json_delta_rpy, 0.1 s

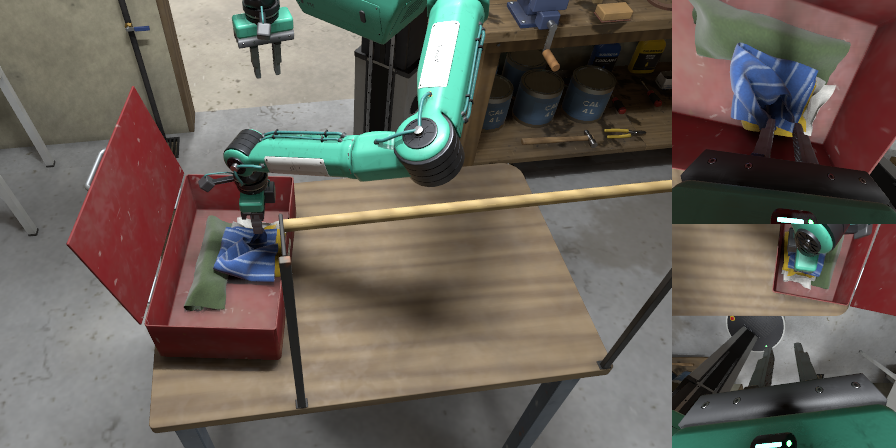R 352 -20 365, 1 -1 -100, 82 -58 1, 30. L 521 66 96, 1 1 -100, -79 -62 -1, 27. Base. Camera 1088 704 1091, -51 -38 -77, -60 80 0

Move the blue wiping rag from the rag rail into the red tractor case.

{"right": {"position": {"x": 0.1, "y": -0.3, "z": 0.0}}, "left": {"position": {"x": 8.2, "y": -4.8, "z": 5.0}, "rotation": {"roll": 0.0, "pitch": 0.0, "yaw": -0.8}, "grip": 0.19}}
